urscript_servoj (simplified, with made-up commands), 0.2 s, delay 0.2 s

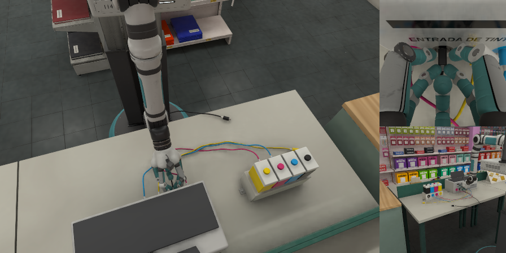R joints -6 75 102 -1 -43 144, 649 68 59, 71 9 -70, -49 -66 -57, 23, tips 0 -29 147, 27 -9 147, 6 7 146, 12 -17 93, -9 -4 146. Torso joints 940. Camera 920 45 897, -51 13 -85, 19 98 4
servoj([-0.1098, 1.3164, 1.7737, -0.0150, -0.7449, 2.5083])
rq_move(217)
set_thumb([0.000, -0.029, 0.147])
set_index([0.027, -0.009, 0.147])
set_middle([0.006, 0.007, 0.146])
set_ring([0.012, -0.017, 0.093])
set_little([-0.009, -0.004, 0.146])
set_torso([0.940])

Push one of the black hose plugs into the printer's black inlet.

servoj([-0.1097, 1.3159, 1.7779, -0.0151, -0.7437, 2.5082])
rq_move(206)
set_index([0.028, -0.008, 0.146])
set_middle([0.012, 0.016, 0.147])
set_ring([0.013, -0.017, 0.093])
set_little([-0.018, -0.006, 0.147])
